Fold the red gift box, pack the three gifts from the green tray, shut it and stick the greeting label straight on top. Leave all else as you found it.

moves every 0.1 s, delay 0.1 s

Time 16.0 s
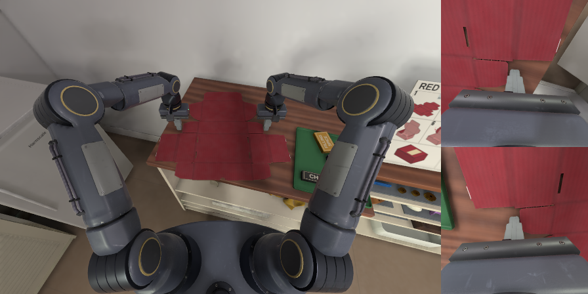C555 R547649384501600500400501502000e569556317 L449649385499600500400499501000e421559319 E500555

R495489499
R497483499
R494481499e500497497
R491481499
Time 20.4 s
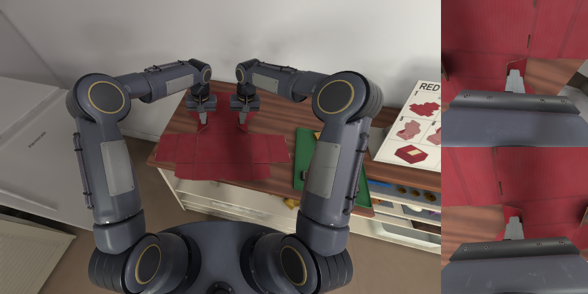C555 R520635383500600500400500501000e557552317 L477635383500600500400500501000e434555320 E500555

R536487472 L463487473
R538494469 L462494469
R536495466 L463496466
R529499460 L470499461
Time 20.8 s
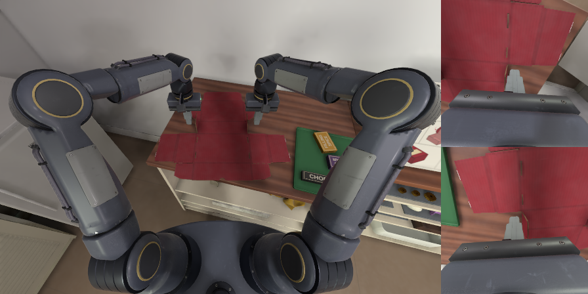C555 R536628370500600500400500501000e569542301 L460628371500600500400500501000e421544304 E500555

R521503455 L478502456
R515505453 L484505453
R513506451 L486506451
R511507451 L487508451
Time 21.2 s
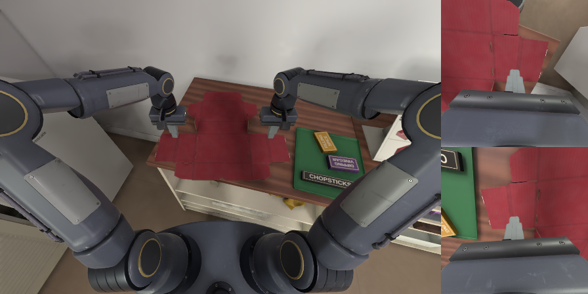C555 R544629354500600500400500501000e574537289 L452629355500600501400500501000e417539292 E500555

R510511454 L489511454
R506523462 L493523461
R502532471 L497532471
R500523485 L499523486
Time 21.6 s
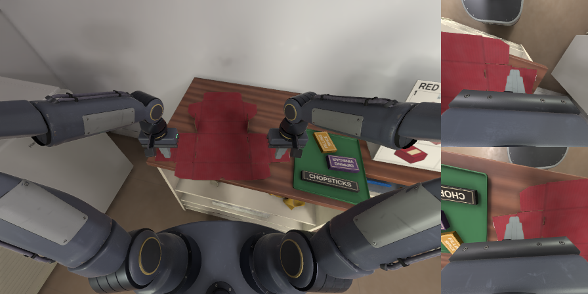C555 R548637335500600500400500501000e576533277 L448637335500600500400500501000e415535280 E500555

R500508494 L501508495
hold
hold
hold
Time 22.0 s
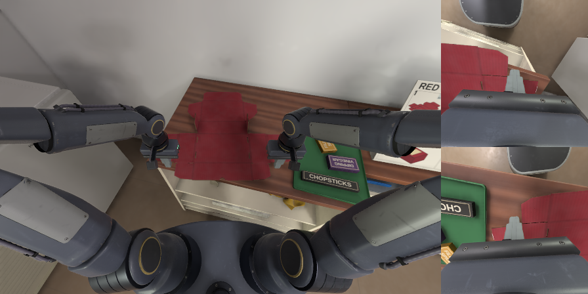C555 R548641332500600500400500501000e576534277 L448641333500600500400500501000e415535280 E500555

hold
hold
R499510499 L500510499
R498520499 L500520498
R498521499 L501521498
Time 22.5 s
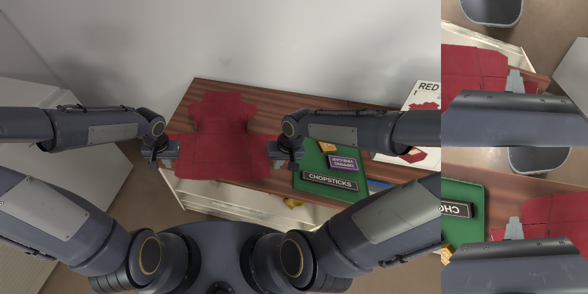C555 R548645332500600499400500501000e576534280 L448645333500600500400500501000e415536283 E500555

R498515499 L501514499
R497507499 L503507499
R495502499 L504503499e498503506
R494500499 L504501499
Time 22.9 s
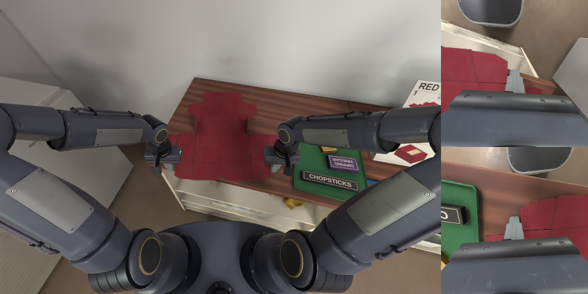C555 R547649332500600500400500501000e575535284 L448649333500600500400500501000e415537286 E500555

R494499499 L503501499
R496494500
R497489500
R497484499
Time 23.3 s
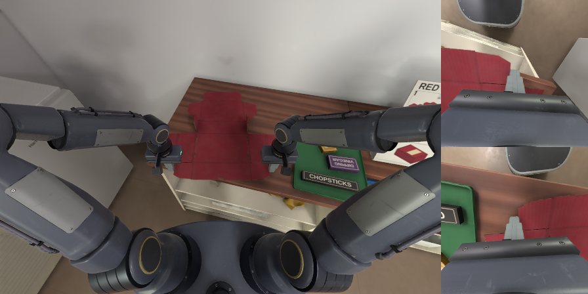C555 R545648332500600500400500501000e575535284 L449649333499600500400499501000e415537286 E500555

R495482499
R493481499
R490482500
R486484500
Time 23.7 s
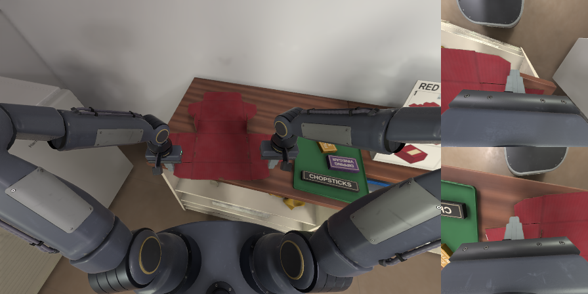C555 R542640332500600500400500501000e575534279 L449649333499600500400499501000e415537287 E500555

R483487499
R478494499
R474501500
R473503500
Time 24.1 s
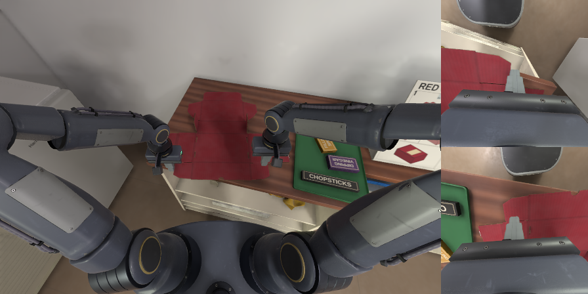C555 R532637332500600500400500501000e572533282 L449649333499600500400499501000e415537287 E500555

R474502499
R475506499
R477510499
R481514499e492507520
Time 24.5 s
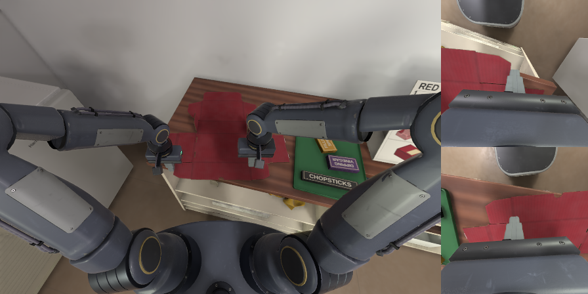C555 R522639332501600499400501501000e567535289 L449649333499600500400499501000e415537287 E500555

R486517499
R493518499
R497516500
R499510499 L504501499
